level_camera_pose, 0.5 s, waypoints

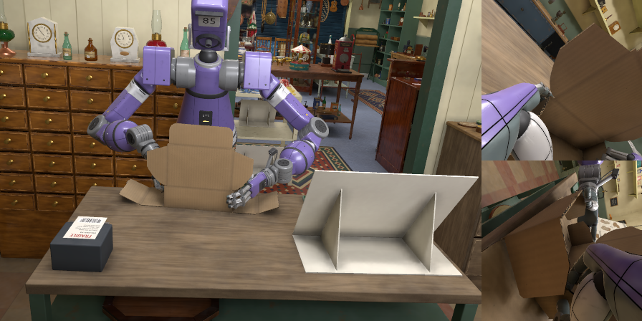R -201 595 1317, 4 78 -62, 100 -6 -1, 0, tips 16 36 106, 19 50 108, 6 46 61, -10 43 56. L -10 561 1337, -100 9 2, 0 -18 98, 96, tips 16 36 107, 21 -130 107, 4 -130 109, -13 -131 105. Base. Camera 630, 2 33 94, 100 -7 0
R450649579504578438600494499000t500500500i500500500m500500500r500500500 L498640584400509502500482598096t500500500i500500500m500500500r500500500 B500500500

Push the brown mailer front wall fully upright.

R450650579504578438600494499000t506518490i504485487m500499502r500500499 L497641584400509502500483599096t499479513i499515509m500508504r500503503
